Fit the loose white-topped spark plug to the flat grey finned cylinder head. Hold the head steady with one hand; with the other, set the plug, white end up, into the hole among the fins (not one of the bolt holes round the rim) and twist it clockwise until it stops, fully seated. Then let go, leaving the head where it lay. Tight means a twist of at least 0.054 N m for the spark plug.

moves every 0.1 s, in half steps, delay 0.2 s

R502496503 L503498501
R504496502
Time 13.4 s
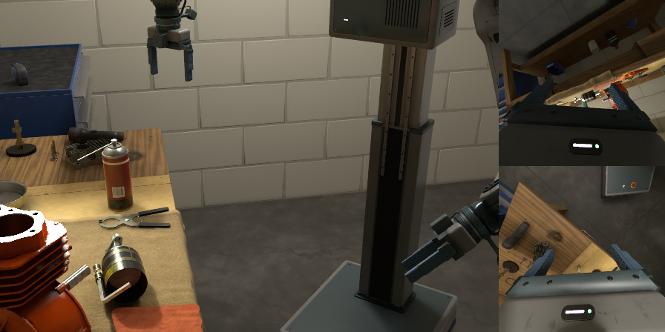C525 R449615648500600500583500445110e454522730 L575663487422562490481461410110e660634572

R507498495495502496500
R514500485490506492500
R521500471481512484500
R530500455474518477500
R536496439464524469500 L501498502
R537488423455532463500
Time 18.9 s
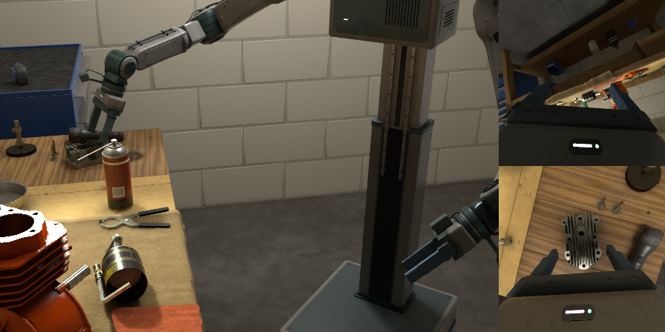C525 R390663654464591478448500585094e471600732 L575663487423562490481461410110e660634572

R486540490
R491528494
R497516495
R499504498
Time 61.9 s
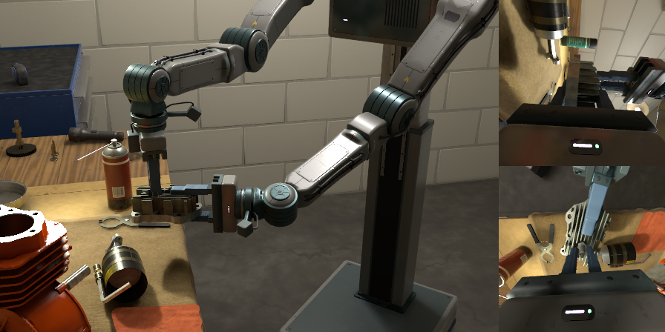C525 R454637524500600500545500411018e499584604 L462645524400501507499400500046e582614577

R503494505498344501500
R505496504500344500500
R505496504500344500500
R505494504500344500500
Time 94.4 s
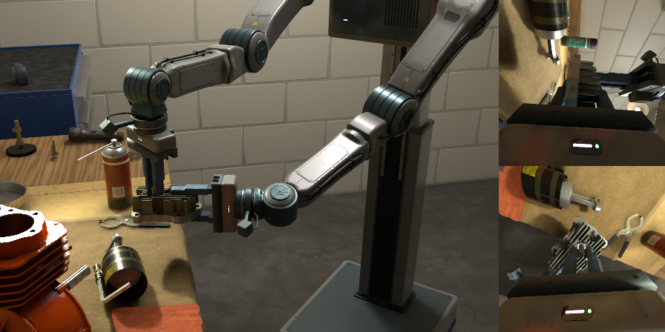C525 R453638524500600500428500570018e499584604 L462645524400501507499400500046e582614577

hold
hold
hold
R503494505500508500500
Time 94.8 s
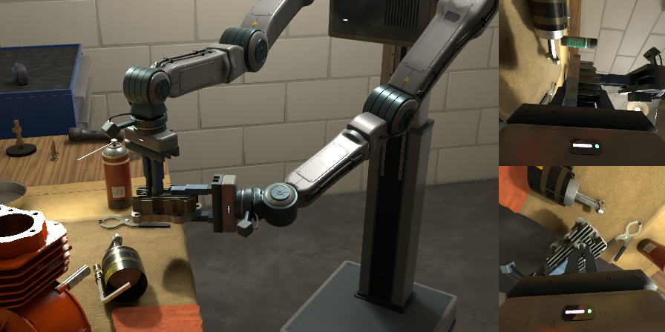C525 R453638524500600500425500566010e499584604 L462645524400501507499400500046e582614577

R505494504500548500500
R505494504500592500500
R505496504501630502500
R503496505501646502500
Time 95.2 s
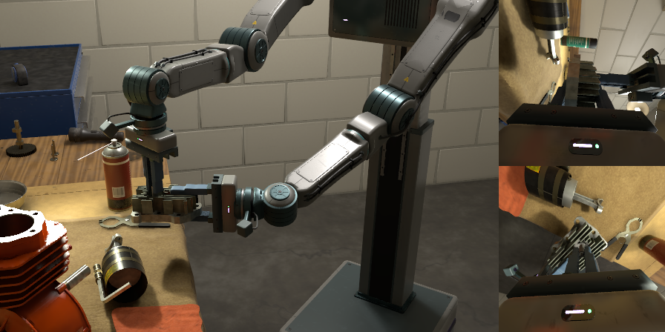C525 R453638524501600500439500579010e499584604 L462645524400501507499400500046e582613577

R503496505501652502500
R503496505499654503500
R503494505499656503500
R505496507499656503500
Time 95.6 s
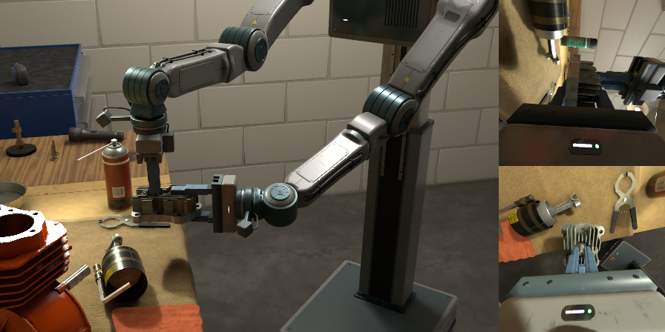C525 R453638524501600500514499599010e499584604 L462645524400501507499400500046e582613577

R505496507500656500500
R503496505500656500500
R503496505500656500500
R503494505501656502500
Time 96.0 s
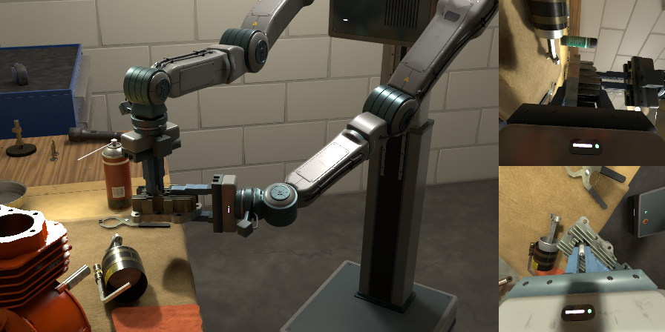C525 R454638525500600500583500556010e499585604 L462645524400501507499400500046e582614577

R503496505501656502500
R505496504501656502500
R505496504499656503500
R505496504499656503500
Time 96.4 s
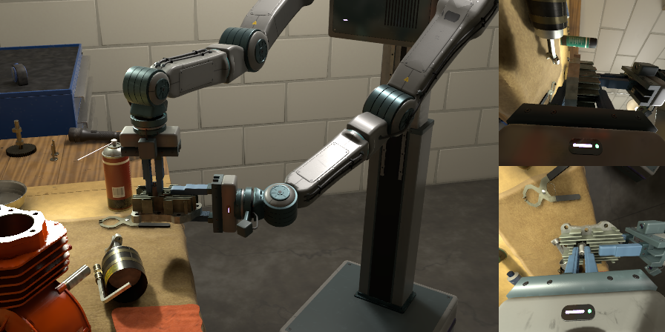C525 R453638524501600501597500476010e499584604 L462645524400501507499400500046e582613577

R503496505499656503500
R503496505500656500500
R503496505500656500500
R503496505500656500500
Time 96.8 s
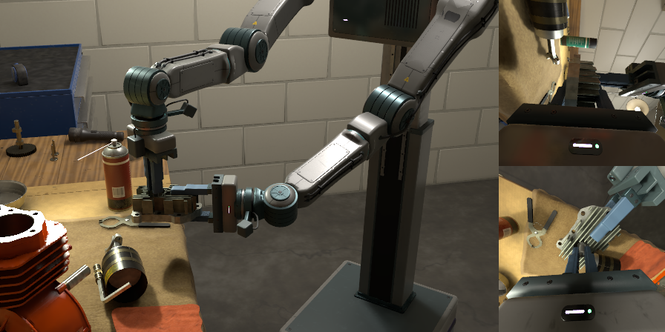C525 R454638524500600500547500412010e499584604 L462645524400501507499400500046e582614577

R503496505501656502500
R503496505499656503500
R505496504499656503500
R505496504499656503500
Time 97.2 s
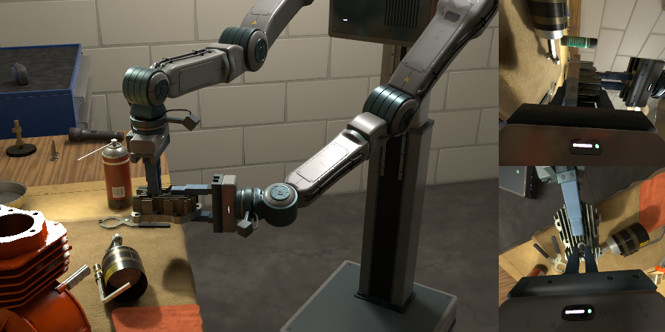C525 R453638524501600501466501406010e499584604 L462645524400501507499400500046e582613577

R505496504500656500500
R503496505500656500500
R503496505500656500500
R503494505499648503500
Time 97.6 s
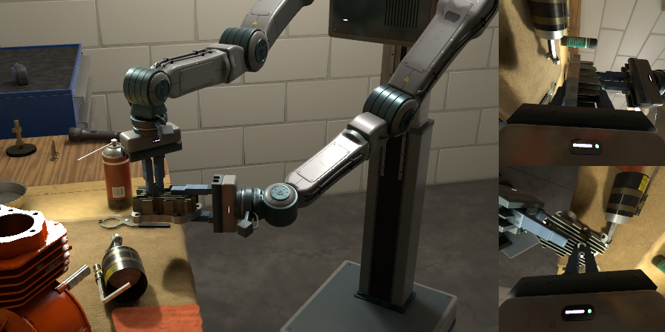C525 R454638524501600500404501473010e499584604 L462645524400501507499400500046e582614577

R503494505499610503500
hold
hold
hold
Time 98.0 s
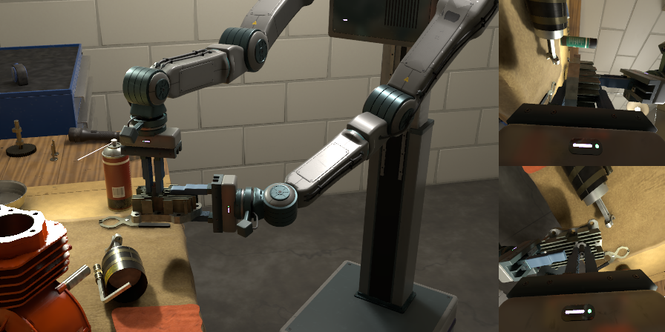C525 R453638525500600500404500527010e499584604 L462645524400501507499400500046e582614577

L505492504
hold
R505496504500502500510
R505496504500500500508
hold
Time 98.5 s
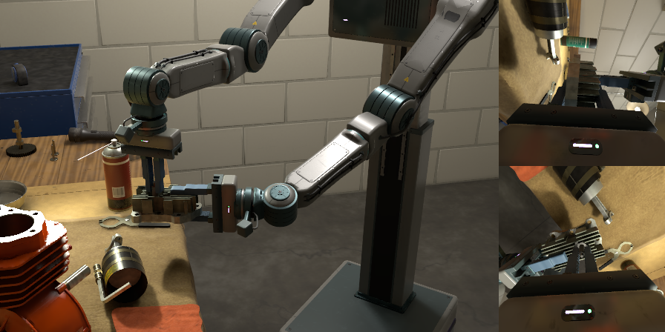C525 R453638525500600500405500530010e499584604 L462645524400501507499400500046e582614577

hold
hold
hold
R503494505498494501500
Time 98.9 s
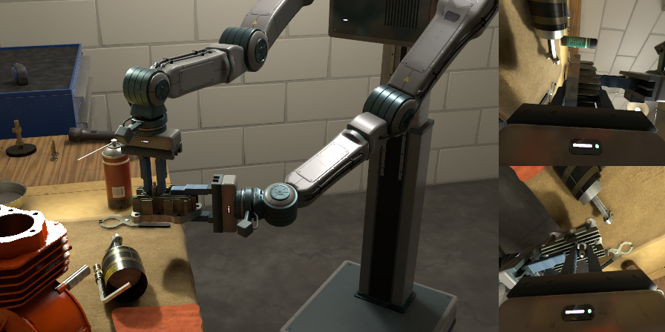C525 R454638524501600500405500530018e499584604 L462645524400501507499400500046e582614577

R503494505498454501500
R503496505500408500500
R503496505500372500500
R503494505500354500500
R505494504500348500500
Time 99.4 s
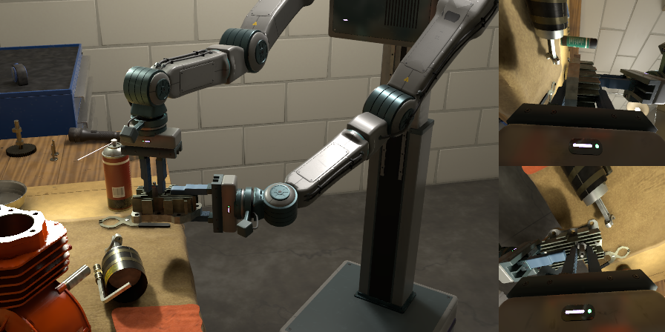C525 R453639524500600500400500504018e499584604 L462645524400501507499400500046e582614577

R505496504500346500500
R505496504500344500500
R503496505500344500500
R505494507500344500500
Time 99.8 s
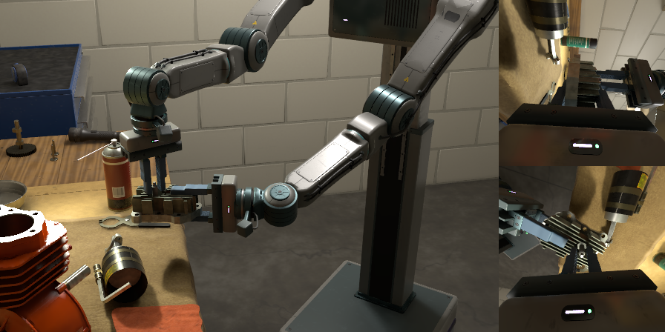C525 R453638524500600501428500430018e499584604 L462645524400501507499400500046e582614577

R505494507499344498500
R505494507499344498500
R503496505500344500500
R505496504500344500500
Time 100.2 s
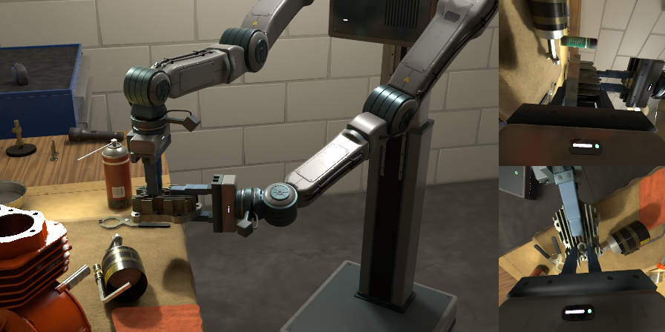C525 R453638525500600500504500400018e499585604 L462645524400501507499400500046e582614577

R505496504500344500500
R505494504500344500500
R505494504500344500500
R503494505500344500500
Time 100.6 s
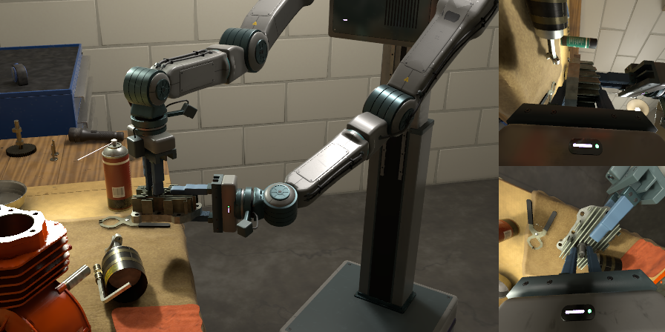C525 R453639524500600500577500436018e499584604 L462645524400501507499400500046e582614577

R503496505500344500500
R503496505500344500500
R503496505500344500500
R505494504500344500500
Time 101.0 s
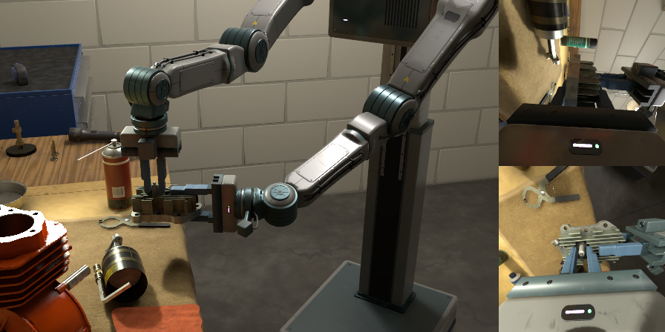C525 R453638524500600501599500515018e499584604 L462645524400501507499400500046e582614577

R505494504499344498500
R505494504499344498500
R503496505500344500500
R503496505498344501500
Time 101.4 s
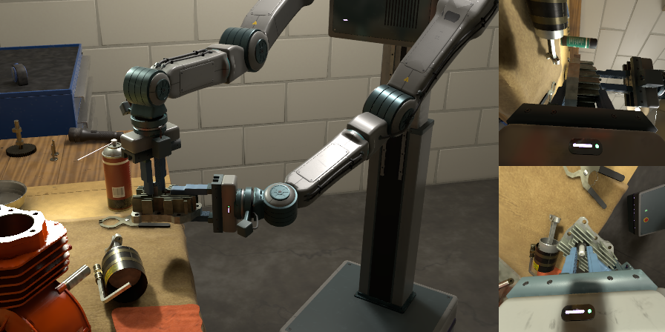C525 R454638524500600501555499583018e499584604 L462645524400501507499400500046e582614577

R503496505498344501500
R505496504500344500500
R505494504500352500500
R505494504500392500500
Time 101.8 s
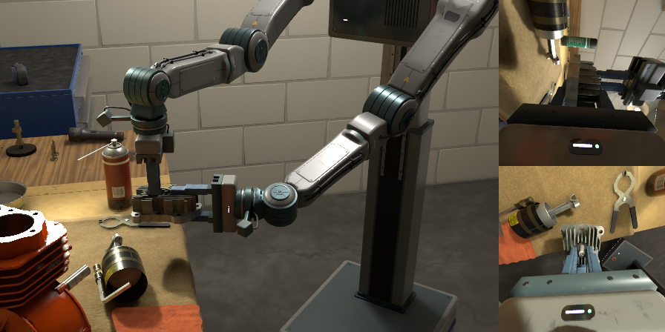C525 R453639525500600500465500594018e499585604 L462645524400501507499400500046e582614577

R505494504500436500500
hold
R503496505500490500482
hold
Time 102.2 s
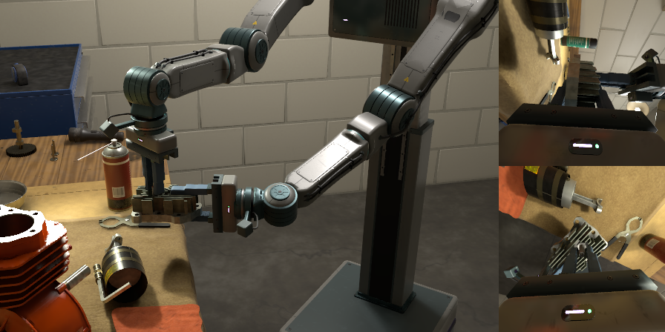C525 R453638524500600501427500568018e499584604 L462645524400501507499400500046e582614577

hold
hold
hold
hold
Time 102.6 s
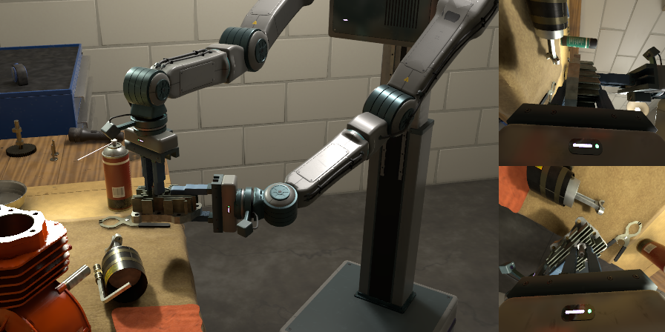C525 R453639524500600501425500567011e499584604 L462645524400501507499400500046e582614577

R506494505500508500500
R506494505498546501500
R506494505498590501500
R505496504500624500500
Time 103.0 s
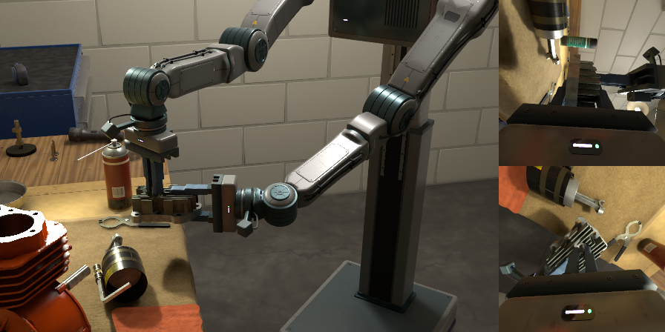C525 R453638524500600500429500571010e499584604 L462645524400501507499400500046e582614577

R503496505500640500500
R503496505500646500500
R503496505500650500500
R503496505501650502500
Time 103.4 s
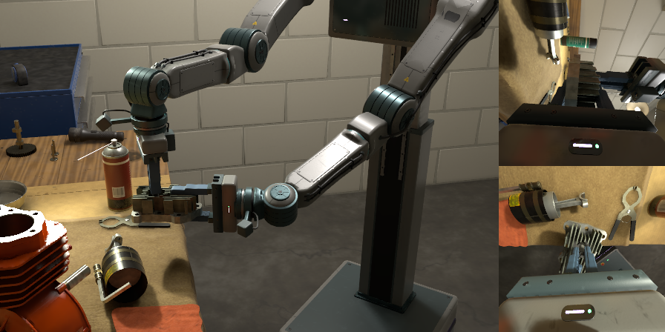C525 R453639524500600500491500600010e499585604 L462645524400501507499400500046e582614577

R505494504501650502500
R505494504501650502500
R505496504501650502500
R505496504500650500500
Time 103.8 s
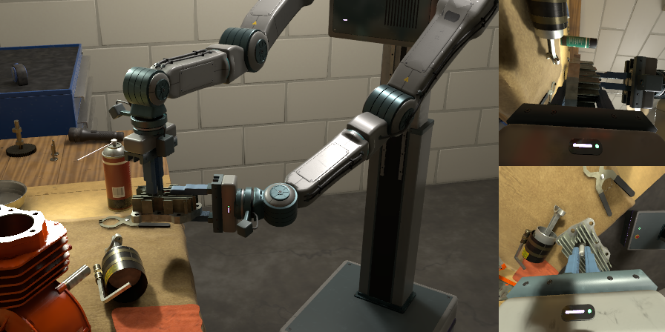C525 R453639524500600500565500576010e499584604 L462645524400501507499400500046e582614577

R503496505498650501500
R503496505498650501500
R503496505501650502500
R503496505501650502500
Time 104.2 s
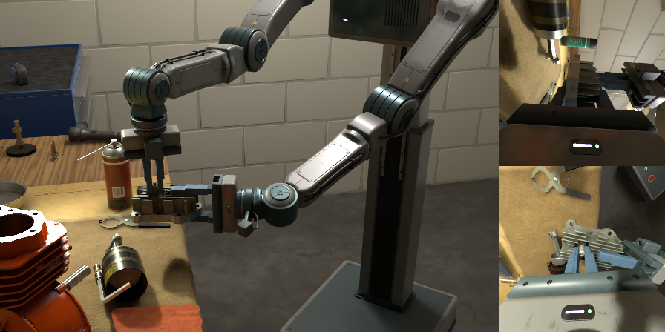C525 R454639524500600500600500505010e499585604 L462645524400501507499400500046e582614577

R503494505501650502500
R505496504499650503500
R505496504498652501500
R505496504498652501500
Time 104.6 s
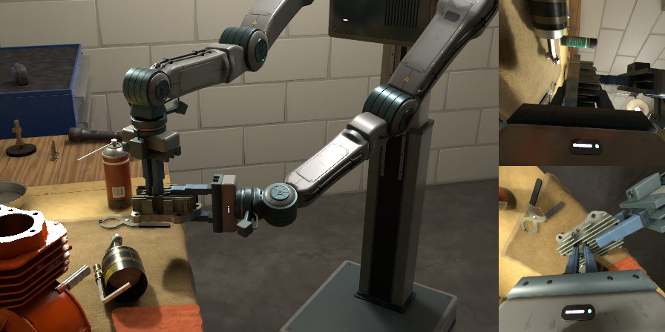C525 R453639524500600501573500432010e499584604 L462645524400501507499400500046e582613577

R503496505500644500500
R503496505500606500500
R503494505500562500500
hold
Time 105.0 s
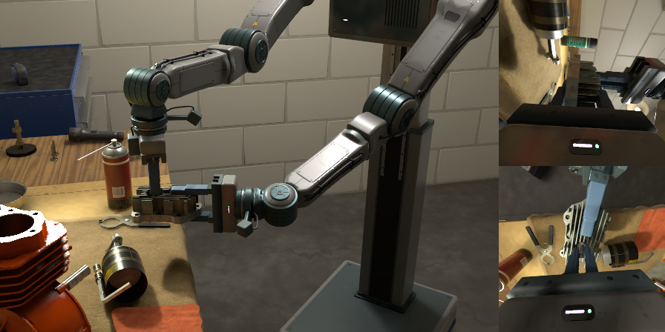C525 R453639524500600500506500400010e499584604 L462645524400501507499400500046e582613577

hold
hold
hold
R505496504500500500510
